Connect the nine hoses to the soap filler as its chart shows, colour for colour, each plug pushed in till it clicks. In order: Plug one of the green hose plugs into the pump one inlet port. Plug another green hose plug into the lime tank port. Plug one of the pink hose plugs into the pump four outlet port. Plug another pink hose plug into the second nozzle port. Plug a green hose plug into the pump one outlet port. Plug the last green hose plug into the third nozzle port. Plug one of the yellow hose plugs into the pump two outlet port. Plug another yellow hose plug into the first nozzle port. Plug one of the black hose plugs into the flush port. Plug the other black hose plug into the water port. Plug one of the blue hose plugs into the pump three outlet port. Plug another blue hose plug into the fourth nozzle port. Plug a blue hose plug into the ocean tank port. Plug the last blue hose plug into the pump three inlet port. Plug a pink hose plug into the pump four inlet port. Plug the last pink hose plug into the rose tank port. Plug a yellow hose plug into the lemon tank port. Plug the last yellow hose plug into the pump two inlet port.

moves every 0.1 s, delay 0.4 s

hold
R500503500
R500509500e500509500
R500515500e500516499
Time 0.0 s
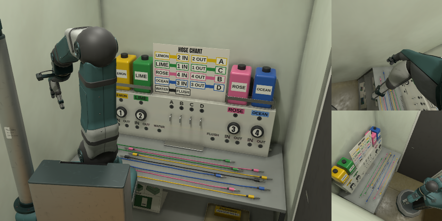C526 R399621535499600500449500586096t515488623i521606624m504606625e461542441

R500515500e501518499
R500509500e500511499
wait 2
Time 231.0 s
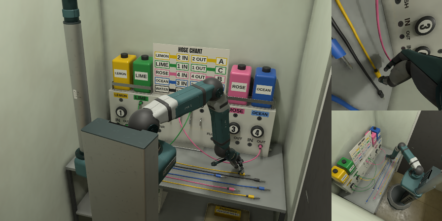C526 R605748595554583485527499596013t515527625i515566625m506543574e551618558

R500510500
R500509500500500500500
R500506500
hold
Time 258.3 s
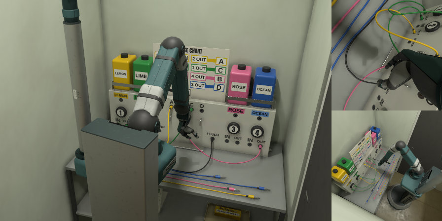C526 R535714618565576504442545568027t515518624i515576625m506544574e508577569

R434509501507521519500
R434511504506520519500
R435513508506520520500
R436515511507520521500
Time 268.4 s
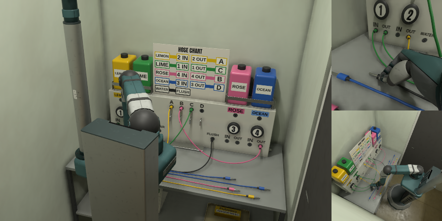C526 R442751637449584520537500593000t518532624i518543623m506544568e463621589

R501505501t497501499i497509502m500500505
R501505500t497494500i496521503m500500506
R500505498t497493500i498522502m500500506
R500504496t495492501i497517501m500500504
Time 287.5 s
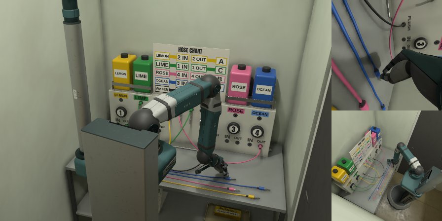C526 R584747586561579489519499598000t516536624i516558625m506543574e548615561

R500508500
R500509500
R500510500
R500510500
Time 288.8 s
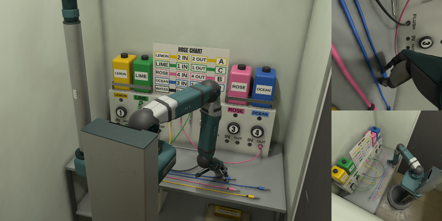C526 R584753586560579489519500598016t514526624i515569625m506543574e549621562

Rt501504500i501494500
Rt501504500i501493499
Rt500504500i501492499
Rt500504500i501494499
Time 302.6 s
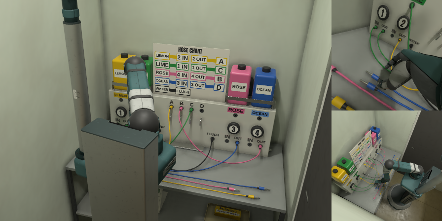C526 R455743619464593511527499596027t515518624i515576625m506543574e469608588

R500500500500500500500
hold
Rt500505500i500495500
R501501500
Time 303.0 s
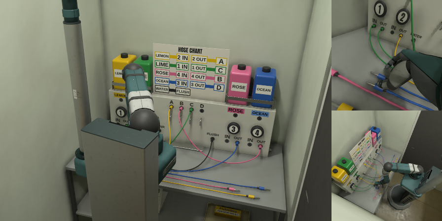C526 R453747620459590514532500595027t515518624i515576625m506543574e467613589

R502503499i500495500
R502506499t500503500i500495500
R501508500t500503500
R500509501
R500509500t500500501i499500500
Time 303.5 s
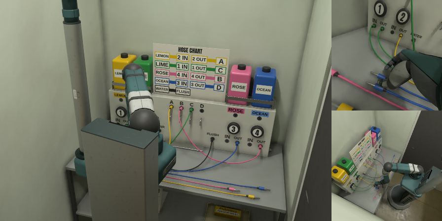C526 R453748620459590514532500595020t515522624i515571625m506543574e468614589

R501510500t500505499i500493498
R501509500t501514497i502484496m500500497
R501506501t501520494i503479493
R500502500t501514496i502487496m500500497
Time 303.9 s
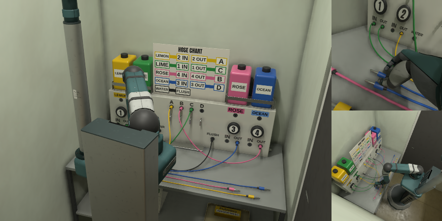C526 R453751620459590514532500595016t515524624i515568625m506543574e467617590

Rt499494502i499511503m500500502
Rt498492502i498513503
Rt498491503i499514503
Rt498491502i499511502m500500502
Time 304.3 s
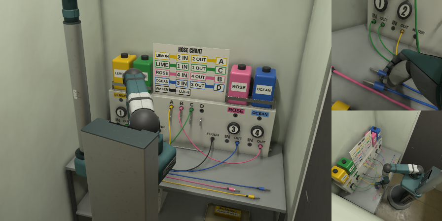C526 R453753620459590514532500595003t516532623i516558623m506543571e468620590

Ri499509501
Rt498504500i499496500
Rt499506500i500494500
Ri500493500
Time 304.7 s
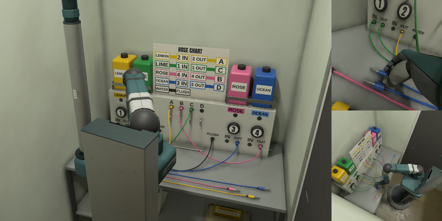C526 R453753620459590514532500595013t516528625i516568626m506543574e468619590

Rt499507499i500490499
R500504498t499506500i500490499
Ri501490499
R500504498499501501500t499500500i501495499
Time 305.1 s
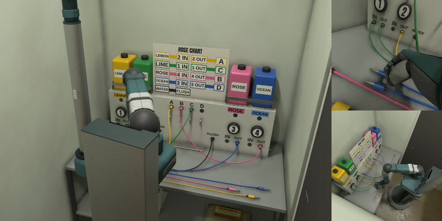C526 R453753620459590514532499595010t516531625i515567627m506543575e468619590

R501504501501506506500t499503498i501492497m500500499
R503505504503510510500t500507497i502489496m500500497
R504505506505512512500t501511496i502488496
R505505506505510510500i502490497m500500497
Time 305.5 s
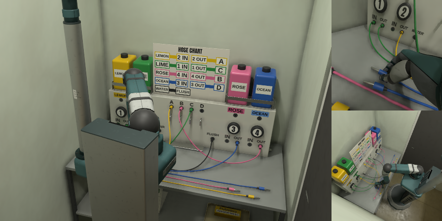C526 R453753620459590515532499595003t516535625i515562627m506543575e468619590

R504504504503506506500i501491497m500500497
Rm500500497
Rt499512497m500500497
hold
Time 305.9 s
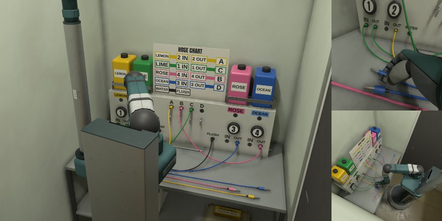C526 R454753622449582526545500589003t517533624i516559625m507543572e469624591

R501500502t500518494i502488496m500500497
R501491502t500526490i503480492m500500497
R500480503t501528488i504477490m500500497
R500467504501500500500t502522491i504480492m500500497
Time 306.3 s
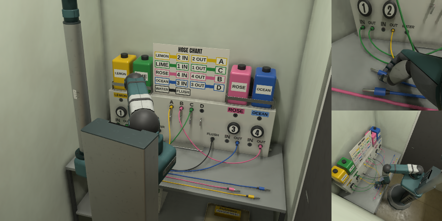C526 R454753622448581527547501588003t517533625i516558625m507544568e469625591

R502459505t502514496i502487496
R508452507499503501500t502512496i501488496m500501498
R516450507498507503500t503515495i501485495
R526452506497511505500t503518493i502482493
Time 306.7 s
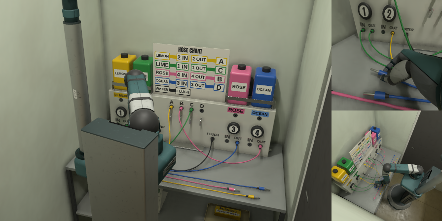C526 R454746624448581528547500588001t515535624i517559626m507544565e469618590

R535457505496514506500t504520492i503480492
R542462504495516507500t504523491i504477491
R546466503495518507500t505525490i505475489
R548470502495518507500
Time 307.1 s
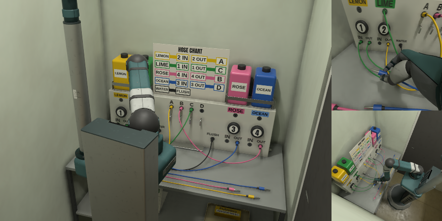C526 R461726626448580530555504584002t515535624i516560626m507545563e475597585

R549472501495518507500t504525489
R550474501495518507500
R550475501495518507500
R551476500495518507500
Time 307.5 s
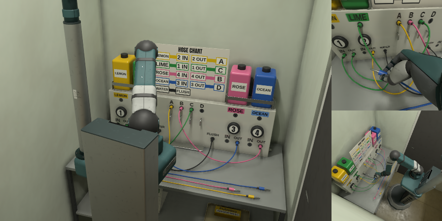C526 R478712628448577538572516567002t515535624i516559626m507545563e486582577

R551476501495518507500
R551478501495518507500
R552480502495518507500
R553483503495518507500
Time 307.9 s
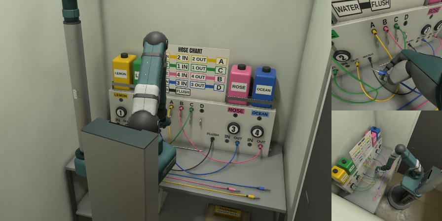C526 R498701629451575545585528545002t516536624i516560626m507545563e495571567

R553486505495518507500
R552491507495518508500
R551496509496517507500
R547502511496515507500
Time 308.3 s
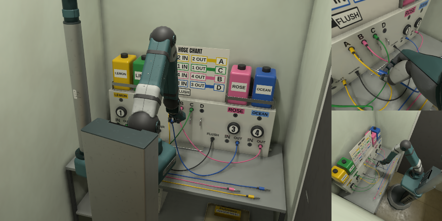C526 R518693631456573552590539520002t516536624i516560626m507545563e502566559

R542505513497513506500
R535508515497512506500
R528508517497510505500
R522507517498508505500
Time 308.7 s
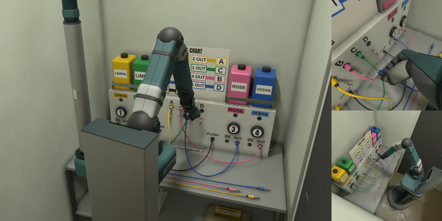C526 R537691635461572557587549496002t516536624i516560626m507545563e509568558

R516506516498507504500
R511504515499505503500t504524490
R507501512499504502500t504523491i505477490
R503500506t504524490i505476489
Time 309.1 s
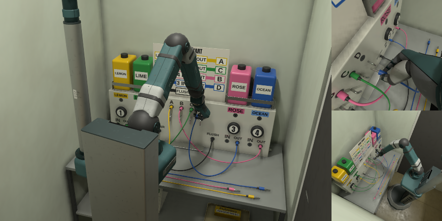C526 R549694643464572560581556482002t516536624i516560626m507545563e515575563

Rt503517494i503483494
R500500500500500500500t502511496i502489496
hold
hold
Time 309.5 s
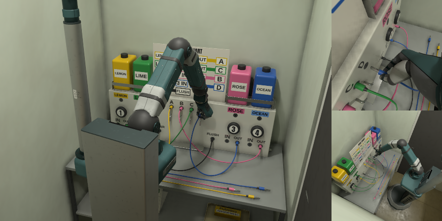C526 R552695648465572560578558476002t516535624i515559626m507545563e516579566

hold
hold
hold
hold
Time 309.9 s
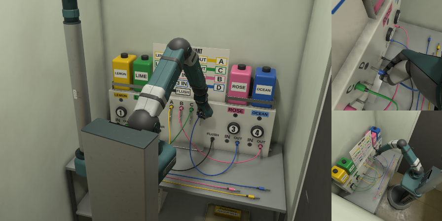C526 R552695648465572560578558476003t516535624i516560626m507545563e516579566

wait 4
R501499504
R503499508499500501500
R503500509
R503500508
R503499506
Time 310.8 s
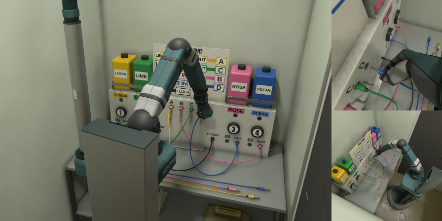C526 R552695648465572560578558476003t516535624i516560626m507545563e516579566

R502499504
R502499504
R502498503
R502499502
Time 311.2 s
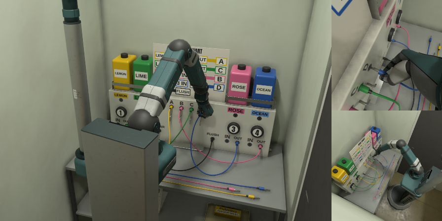C526 R553695651464572560577559476003t516535624i516560626m507545563e517581568

R501499500
hold
hold
R500500500
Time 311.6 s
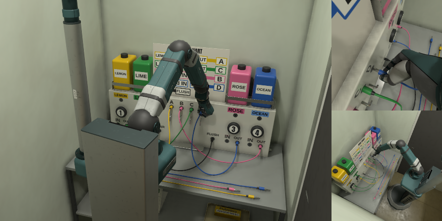C526 R554694653464572560577559476003t516535624i516560626m507545563e517582568

hold
hold
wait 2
Rt502515495i503485495
R501499501t502516495i503484495
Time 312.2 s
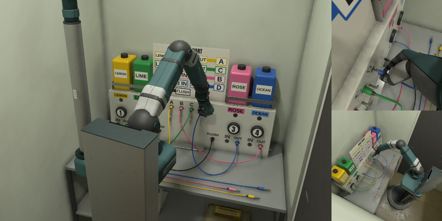C526 R554694653464572560577559476003t516535624i516560626m507545563e517582568

R501498503
R501499504
R501499506
R502499507500499499500t503518493i503479492
R502499508t504521492i504476490
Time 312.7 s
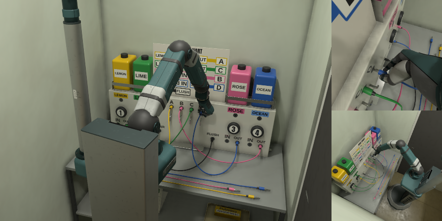C526 R554694653464572560577559476002t516536624i516560626m507545563e517582568

R502499509t504524490i504473488
R501499508t504528487i506471486
R502499508501500500500t506531485i507468484
R502499509t506532484i507466482
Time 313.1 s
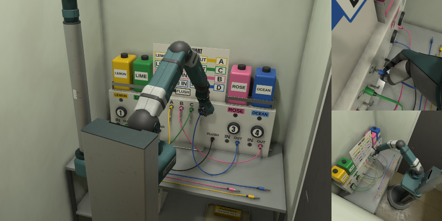C526 R555694655464572559578558476002t516536624i515560626m507545563e517583569

R502498511
R502499512t507531485
R502500513501499499500t505530485
R501499513
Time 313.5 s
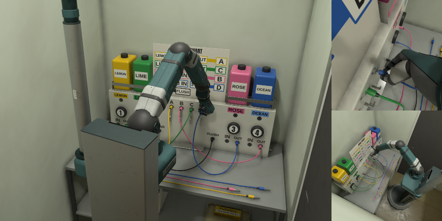C526 R555694656464572559577559476001t514537623i515560626m507545563e518584570

R501498510
R501499508
R502500508
hold
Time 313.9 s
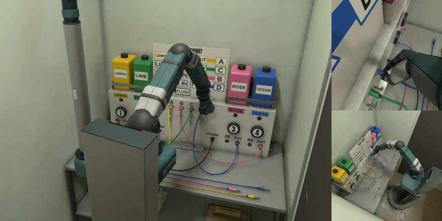C526 R556694659463572559578558477000t513537623i515560626m507545563e518586571

R501500508
R501500508
hold
R501500507t505524490i505473488
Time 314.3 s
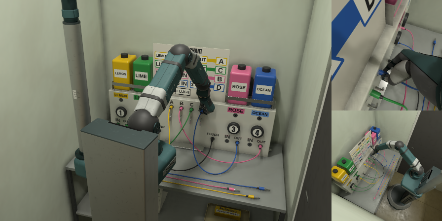C526 R556694659463572559578559476000t512537623i515560626m507545563e518587571

R499500503t502508497i502490497
R498500499t500499500i500501500
R498500499t500497500i500503500
R500498498t500495500i500504500
R504494493500498498500t501482500i500515499m500499505
R509490486499494497500t502483501i500515499m500499504
R514488478498490494500t502488501i500509499m500499509
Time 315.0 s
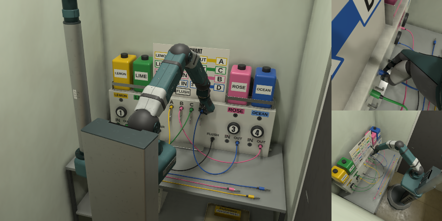C526 R556694659464572559578558477003t513536623i515563626m507545563e518585571

R519490472497486492500i500501500
R524494466496483490500m499500506
R527499462495481489500
R529505459495480487500
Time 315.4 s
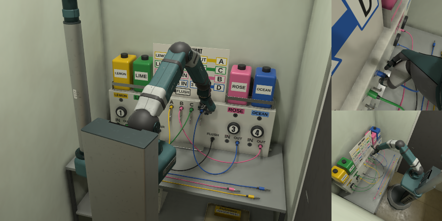C526 R558691655463574557581556481025t514520624i515577625m507544567e519582567

R530510456494478486500
R530515455493477485500
R530518455493477484500
R529521457493478483500
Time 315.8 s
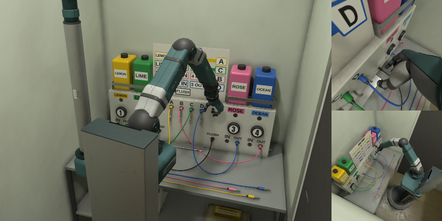C526 R568689641462582543591542499027t515518624i515576626m506543574e523577560

R528524457493478482500
R527526458492479482500
R526527458491480482500
R525528459490480482500
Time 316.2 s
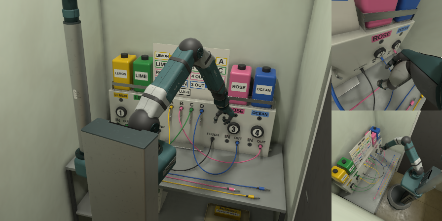C526 R581696622471593524594522526027t515518624i515576626m506543574e530577555

R524528460489481481500
R523529461488481481500
R523530463488482480500
R522531465488483480500
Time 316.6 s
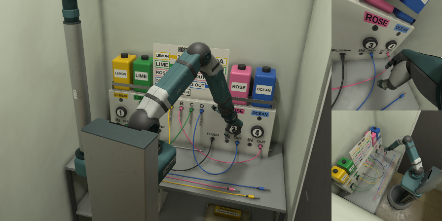C526 R592707605491599508586504552027t515518624i515576626m506543574e538582551

R521531467488484479500
R519530469487485479500
R517530472487486480500
R517529475487488481500
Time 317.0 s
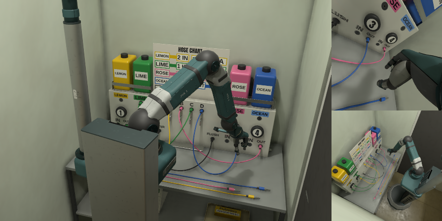C526 R603719590519598493568492573027t515518624i515576626m506543574e546591549

R516528477488490482500
R514526479488491483500
R512524482489492485500
R511523485490493487500
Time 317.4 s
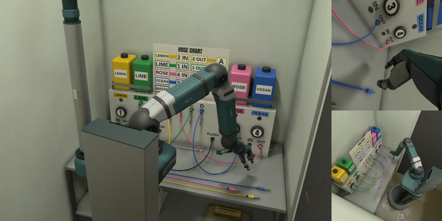C526 R612731578548586483549490587027t515518624i515576626m506543574e554604547

R510521489491494488500
R509518492492495490500
R507514494494497493500
R504508497497498496500
